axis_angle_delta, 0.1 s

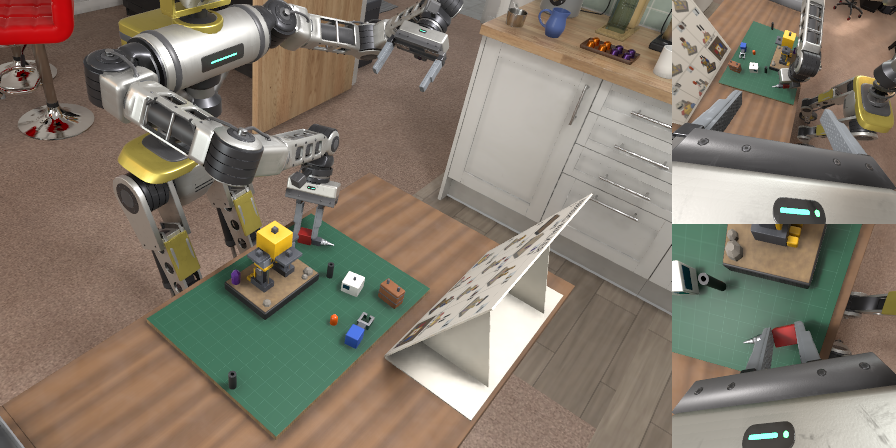R 363 -3 845, 15 -35 -93, -92 -39 0, 31. L 384 271 1142, 3 -80 -59, -100 -4 0, 110. Base. Camera 920 -766 1666, -41 65 -64, 79 60 10

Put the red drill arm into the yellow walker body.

right position: 0.0 0.0 1.7; gripper: 2.1
base: 0.0 0.0 0.0
